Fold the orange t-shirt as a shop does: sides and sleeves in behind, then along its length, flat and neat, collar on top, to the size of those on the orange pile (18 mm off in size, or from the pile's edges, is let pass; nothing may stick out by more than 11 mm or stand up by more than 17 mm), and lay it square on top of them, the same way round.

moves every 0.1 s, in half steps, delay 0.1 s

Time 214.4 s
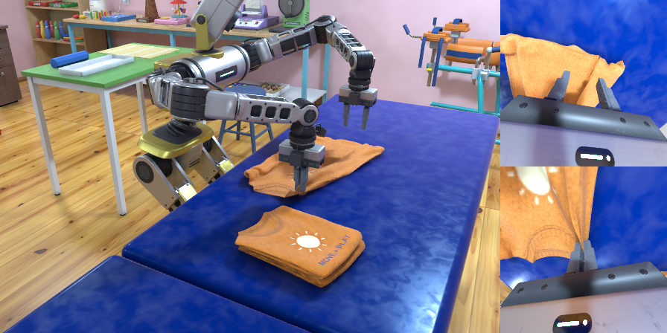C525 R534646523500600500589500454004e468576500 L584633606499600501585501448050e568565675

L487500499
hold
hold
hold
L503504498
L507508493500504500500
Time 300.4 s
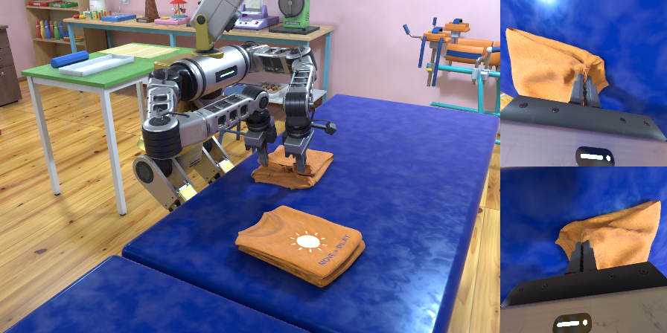C525 R510642557513596524540472588003e450596495 L537642544512596524460527413004e539579602

R490512490497500502500 L496514488496500501500
R491514491497500502500 L496514488497500502500
R491516491497500502500 L499514488497500502500
R494514492497500502500 L500514490497500502500
R494512495496500501500 L500512493
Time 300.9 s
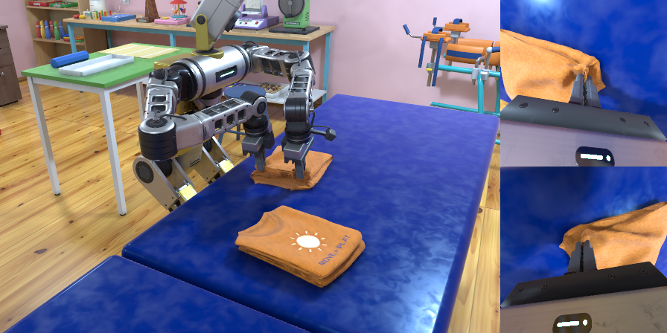C525 R508646554511597522540476588003e448597494 L536646541511597521460524412004e538582601

R495508496 L498508494497500500500
R496504498498500501500 L499504496497500500500
hold
hold
hold
hold
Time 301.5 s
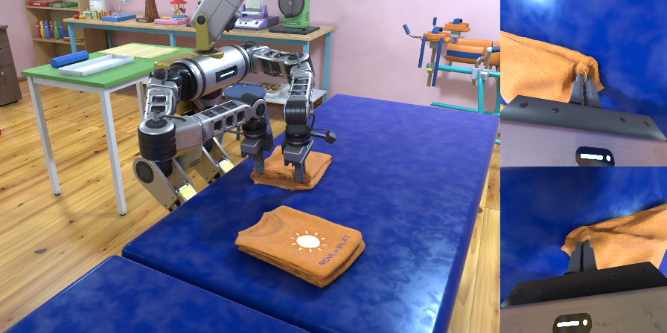C525 R507647554510597520541477589003e448597494 L536647540510597520460522411004e538583600

R500500500500500500525 L501500502500500500523
hold
L500500500
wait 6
L499500498498500501500
R499500496498500501500 L498500497
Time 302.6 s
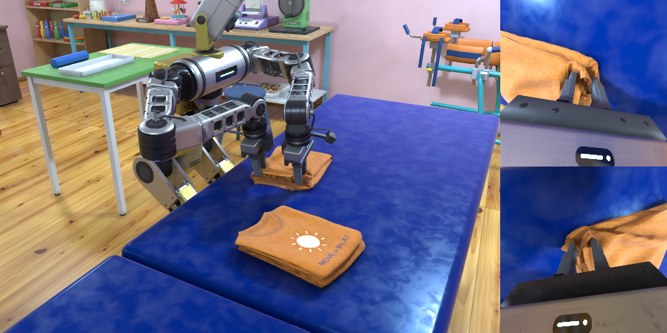C525 R507647554510597520541477589028e448597494 L536647541510597520460522411027e538583601

R498500494497500502500 L498500494497500502500
R497500492494500502500 L496500491495500503500
R494500492494500502500 L496500491494500502500
R493500490493500505500 L495500489494500502500
R494500487493500505500 L494500487492500503500
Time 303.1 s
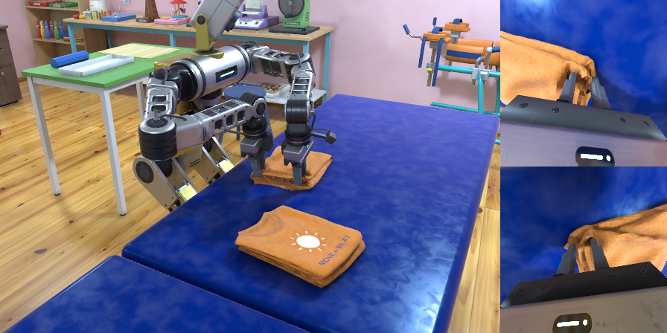C525 R506647552509598516541482589028e449596494 L535647539508598516459518410027e539583601

R494500485491500504500 L492500486492500506500
R492500481491500504500 L491500484490500507500
R490500483491500504500 L492498481491500504500
R490498483489500505500 L492498481491500504500
R491496484491500504500 L490498483491500504500e499494498
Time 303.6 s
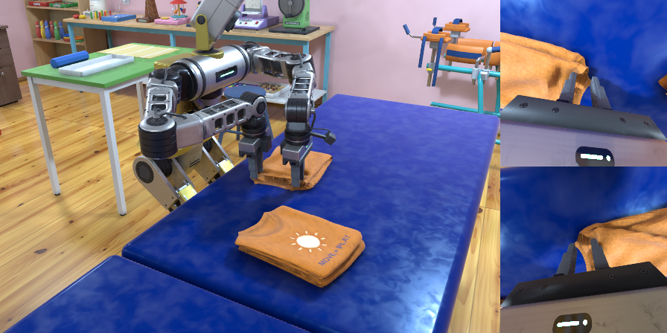C525 R504647547504600508542491590028e449595494 L533647534504600508459509409027e539584601

R492494486492500506500 L492496486491500504500
R492488486493500505500 L494488487492500503500
R495478489495500503500 L495476489495500503500
R496468491496500501500e503476500 L496466491497500502500
R498464497496500501500 L497462495497500502500
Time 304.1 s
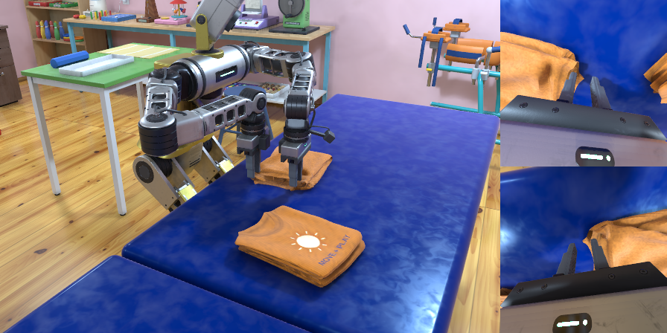C525 R502643544501600502542498591028e449592494 L531643531501600502458502409027e539581601

R497462500 L500462500
R500460503 L502462503
R502460506 L502462506
R503460510 L503458508
R500458514 L505456511
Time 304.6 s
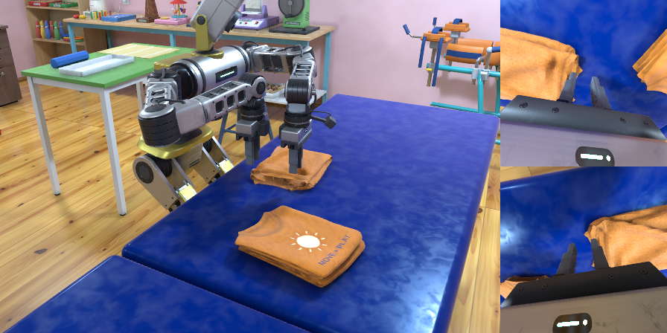C525 R502633545500600500542499591028e452587494 L531633531500600501459500409027e540576603

R502454516 L506454515e512468516
R503456518 L507456517e512470516
R503464518 L506464515e510478515
R504476512 L504476512500500500500e508486511
R502488506 Le505492507
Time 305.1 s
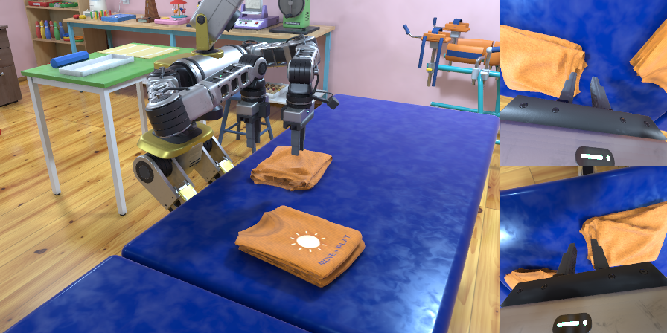C525 R503622549500600500542500591028e457582495 L533622535500600500459500409027e543569607

hold
hold
hold
B499500501
B498500507
B495500516
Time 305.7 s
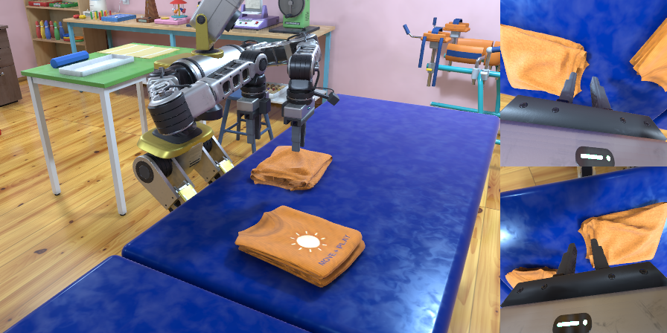C525 R503621549500600500541500591028e458581496 L533621536500600500459500409027e543569607

B491500527
B487500536
L501498502 B484499545
B481499553
R501500502 B479499560
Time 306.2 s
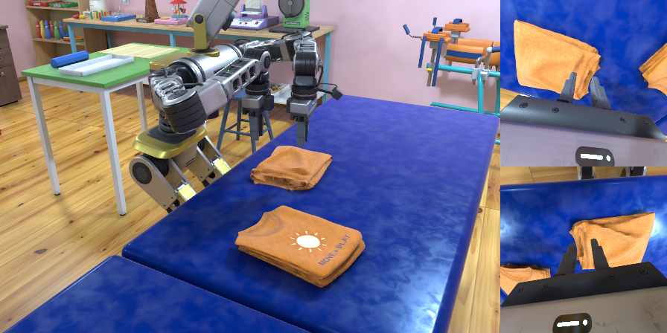C525 R506621558500600500530500595028e469581500 L538621549500600500470500404027e538569623

B477499566
L501500502 B475498572
B474498577
B473498580
B472498582
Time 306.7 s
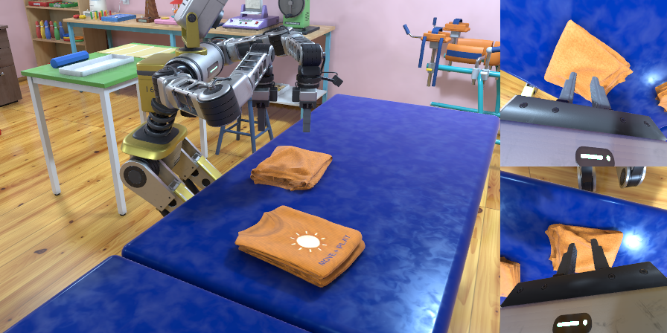C525 R509621579500600500504500600028e490581513 L542621578500600500496500400027e523569650

B471498582
B471498582
B472498580
B473498578
B475498574
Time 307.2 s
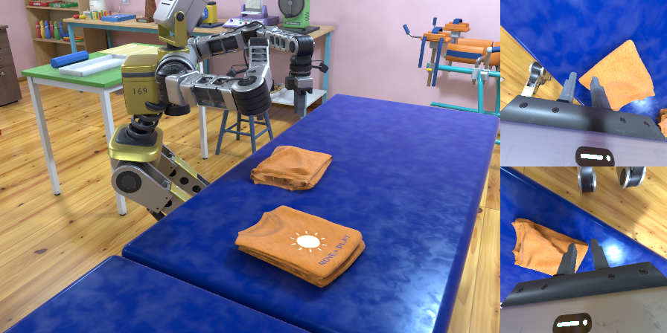C525 R506621602500600500474500597028e506581533 L538621611500600500526500404027e497569674

B477498569
B479498562
B481499555
B483500547
L502500499 B486500539
